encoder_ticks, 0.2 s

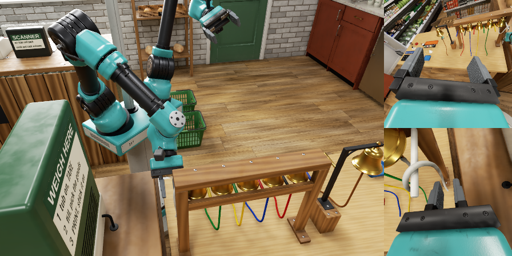R joints 4 27 105 77 -44 112, 636 -407 1006, 60 -55 -59, -68 -74 0, 24. L joints -30 -4 114 86 -10 49, 490 88 1325, 90 -40 -20, -44 -76 -48, 94. Camera 1001 -766 1619, -49 63 -60, 79 61 -1
2094,2352,3239,2925,1551,3327,24,1712,1999,3347,3026,1931,2605,94

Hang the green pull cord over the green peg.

2094,2352,3239,2925,1551,3327,24,1712,1999,3347,3026,1931,2605,94
